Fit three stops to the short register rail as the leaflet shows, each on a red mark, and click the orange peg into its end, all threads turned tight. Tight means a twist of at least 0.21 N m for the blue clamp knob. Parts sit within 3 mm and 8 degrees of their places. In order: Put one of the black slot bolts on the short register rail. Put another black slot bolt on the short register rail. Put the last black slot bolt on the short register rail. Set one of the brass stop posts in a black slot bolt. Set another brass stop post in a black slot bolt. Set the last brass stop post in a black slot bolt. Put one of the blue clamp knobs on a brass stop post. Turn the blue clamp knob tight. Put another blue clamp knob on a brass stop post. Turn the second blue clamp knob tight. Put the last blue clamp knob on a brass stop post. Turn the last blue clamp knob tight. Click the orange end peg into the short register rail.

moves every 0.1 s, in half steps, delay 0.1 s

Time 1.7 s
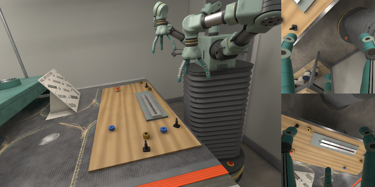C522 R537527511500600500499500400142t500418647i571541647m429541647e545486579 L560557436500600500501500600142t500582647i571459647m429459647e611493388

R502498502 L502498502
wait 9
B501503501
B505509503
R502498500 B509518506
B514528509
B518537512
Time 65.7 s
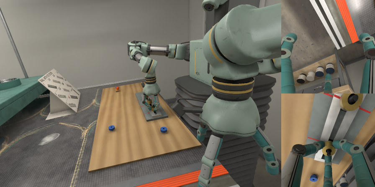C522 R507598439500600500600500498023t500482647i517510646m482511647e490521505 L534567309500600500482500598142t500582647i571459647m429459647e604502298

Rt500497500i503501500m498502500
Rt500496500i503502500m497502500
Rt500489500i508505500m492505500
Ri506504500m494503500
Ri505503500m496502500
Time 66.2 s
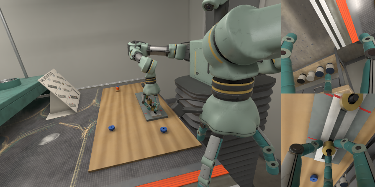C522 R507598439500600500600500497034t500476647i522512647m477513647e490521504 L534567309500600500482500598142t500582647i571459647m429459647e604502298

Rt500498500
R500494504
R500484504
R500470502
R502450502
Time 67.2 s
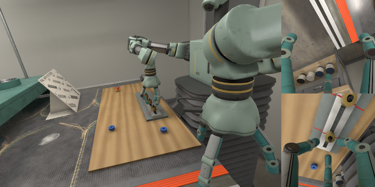C522 R508586434500600500600500509045t500469647i526515647m474515647e491512501 L534567309500600500482500598142t500582647i571459647m429459647e604502298

R523514387500408500500
R524524389500404500500
R524532391498404500500
R523536399498404500500
R518540413498404500500
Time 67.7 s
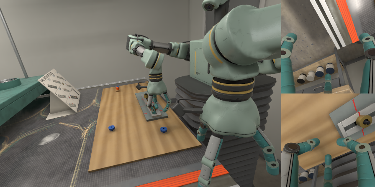C522 R513589408500600501567500574045t500469647i526515647m474515647e493512470 L534567309500600500482500598142t500582647i571459647m429459647e604502298

R515540434498406500500
R509536459498418500500
R506528481498434500500
R504516496498460500500
hold
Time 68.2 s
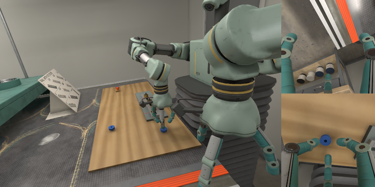C522 R515597396500600500516500599045t500469647i526515647m474515647e495515460 L534567309500600500482500598142t500582647i571459647m429459647e604502298

hold
hold
R500498500500500500500
R500502496
R499506490
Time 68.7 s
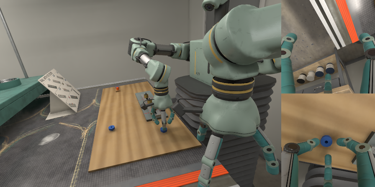C522 R515598396500600500508500600045t500469647i526515647m474515647e495516459 L534567309500600500482500598142t500582647i571459647m429459647e604502298

R499514492
R500518496
R500522502
R502522504t500505500i496498500m504498500
R502518504t500506500i495497500m505497500
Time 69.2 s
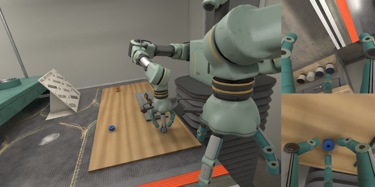C522 R514601394500600500508500600045t500469647i526515647m474515647e495518458 L534567309500600500482500598142t500582647i571459647m429459647e604502298

R502510502
Rt500506500i495497500m505497500
R502500502t500506500i495497500m505497500
Rt500506500i495497500m505497500
Rt500506500i495497500m505497500
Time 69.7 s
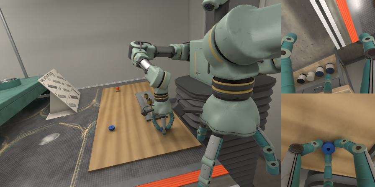C522 R514604394500600500508500600030t500478647i520512647m480512647e495520457 L534567309500600500482500598142t500582647i571459647m429459647e604502298

Rt500504498i495497497m505497497
Rt500509496i488493494m511493494
Rt500514492i482489489m518490489
R500496502500496500500i482489490
R500490504500480500500
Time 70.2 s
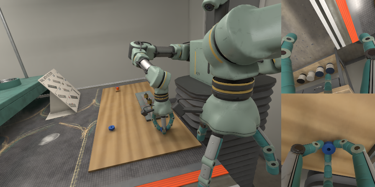C522 R515604394500600500508500600025t500481647i518511647m482510646e495520457 L534567309500600500482500598142t500582647i571459647m429459647e604502298

R501480506500458500500m517491491
R500470518500432500500
R498462532500414500500
R494456551500404500500
R492456567500400500500
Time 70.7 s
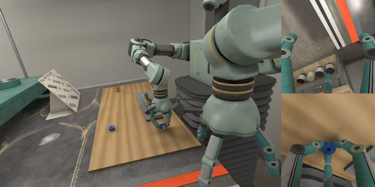C522 R514600396500600500473500596024t500481646i518511646m482510646e495516459 L534567309500600500482500598142t500582647i571459647m429459647e604502298

R489458578500398500500
R489460582500398500500
R489462582500398500500
R489464582500398500500
R489468584500398500500
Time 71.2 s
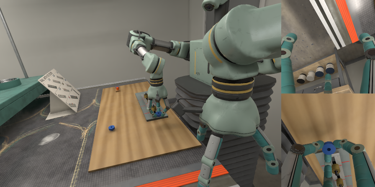C522 R511591414500600500410500544024t500481646i518511646m482510646e494504478 L534567309500600500482500598142t500582647i571459647m429459647e604502298

R490470586500398500500
R488474586502398500500t500513494i482489490m517492491
R487480584502398500500
R490488576502398500500
R493498563500400500500
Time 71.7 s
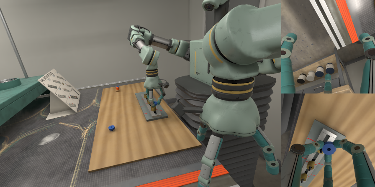C522 R509586430500600500403499477024t500481646i518511646m482510646e495499493 L534567309500600500482500598142t500582647i571459647m429459647e604502298

R497508543500412500500
R497512525500428500500
R499510510502454500500
R500504504
hold
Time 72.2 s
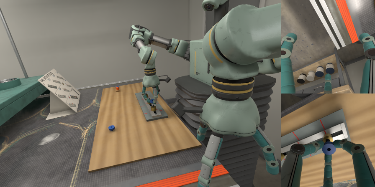C522 R507587439500600500433500425024t500481646i518511646m483510646e496498502 L534567309500600500482500598142t500582647i571459647m429459647e604502298

hold
hold
R502500504
R505500506
R505504506
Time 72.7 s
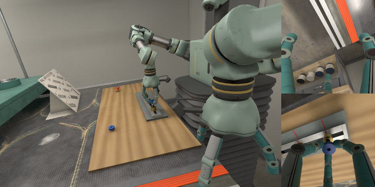C522 R507587439500600500436500423024t500481646i518511646m483510646e496498501 L534567309500600500482500598142t500582647i571459647m429459647e604502298

R505508506m517493492
R502512504
R502512504
R502512502
R502512502t500509496i487492493m512494494
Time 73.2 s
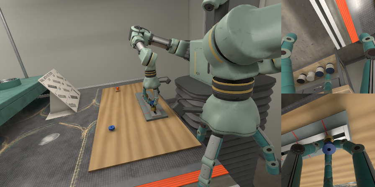C522 R508590439500600500435500424024t500481646i519511646m483511646e496500501 L534567309500600500482500598142t500582647i571459647m429459647e604502298

R502512502t500503499i496498499m504498499
R502510502t500501500i499500500m501500500
Rt500501500
hold
hold
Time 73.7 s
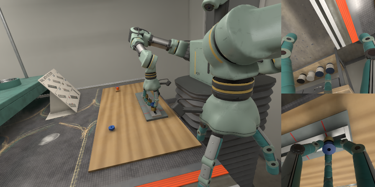C522 R508592439500600500435500424027t500480647i520512647m481511647e495501500 L534567309500600500482500598142t500582647i571459647m429459647e604502298

R502500502500546500500m502499499
R502500502500592500500t500502499i498498499
R500500502500628500500m503498499e494516505
R500500502498638500500t500503499i497498499
R500500502500640500500i496498499
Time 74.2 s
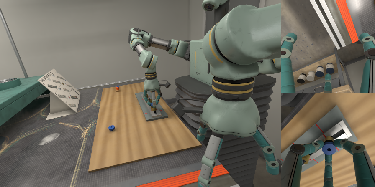C522 R508592439500600500410500456027t500480647i520511647m482512646e494503501 L534567309500600500482500598142t500582647i571459647m429459647e604502298

R500500502500640500500m503497499
R500500502500640500500t500504499i495499499
R500500502500640502500i494499499
R500500504500640502500t500505498
R500500504500640500500i494499498m503498499
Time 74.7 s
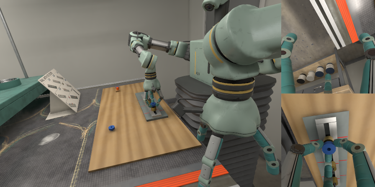C522 R508592439500600500417500555027t500480647i520510647m482511646e493507503 L534567309500600500482500598142t500582647i571459647m429459647e604502298

R500500504500640500500t500506498i494499498
R500502504500640500500i493498497m504498498
R500502504500640500500t500506498
R500500504500640500500t500506497m505498498e494526505
R503500506502642500500i493498498
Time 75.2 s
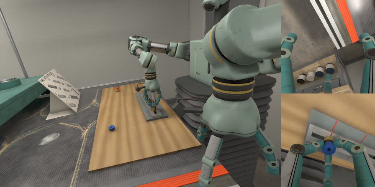C522 R508592439500600500506500600026t500480647i519511647m482511646e491514505 L534567309500600500482500598142t500582647i571459647m429459647e604502298

R503500506502642500500t500507497
R502500504502640500500m506497498
R502500504500640500500
R502500504500640500500i493497497
R505500506500640500500t500507497i492497497
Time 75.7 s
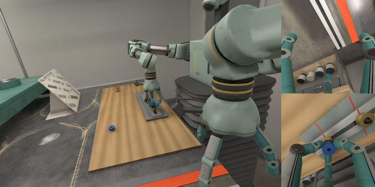C522 R507592439500600500589500545026t500480646i519511647m482511646e490520506 L534567309500600500482500598142t500582647i571459647m429459647e604502298

R504500504500640500500m507497497
R504500504500640500500t500508497i492496497
R504500504500640500500
R502500504500640500500m508497497
R502500502500640500500
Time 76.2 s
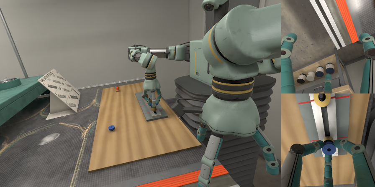C522 R507592439500600500584500446026t500481646i519511647m482511646e489528507 L534567309500600500482500598142t500582647i571459647m429459647e604502298

R502500502500636500500t500503498i496498497m504499498e498538498
R504500502500616500500t500497498i499500497m499501498
R504500502500588500500t500495499i500501497m497501498
R502500502500552500500t500494499i501501498m496502499
Rt500495500i502502499m496501500
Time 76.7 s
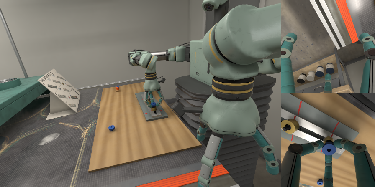C522 R508593439500600500507500400029t500478645i520511645m481512645e489536506 L534567309500600500482500598142t500582647i571459647m429459647e604502298

R500498502500508500500t500496501i504502501m496502501
Rt500497502i504502502m497501502
hold
R502496502500492500500
R502496502500452500500
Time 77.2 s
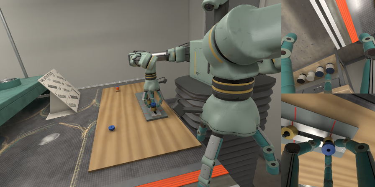C522 R508593439500600500496500400040t500472646i524514646m476514646e489537506 L534567309500600500482500598142t500582647i571459647m429459647e604502298

R502496502500408500500
R502498502500376500500
R502498502500366500500
R502496502500362498500
R502496502500362498500
